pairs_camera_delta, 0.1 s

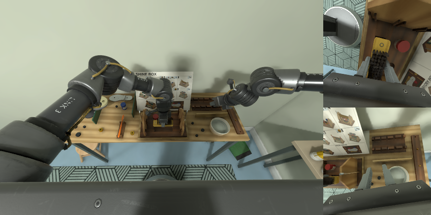R 309 -24 667, -9 13 99, 98 -14 11, 30. L 9 93 737, 0 60 80, -1 -80 60, 39. Base. Camera 1566, 0 -60 -80

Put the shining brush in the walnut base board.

R: position x=+0 y=+0 z=+0 | L: position x=-1 y=+24 z=+33 rotation rx=+0.1 ry=+0.2 rz=-0.1 grip=-10 | base forward=+0 left=+0 turn_left=+0.0
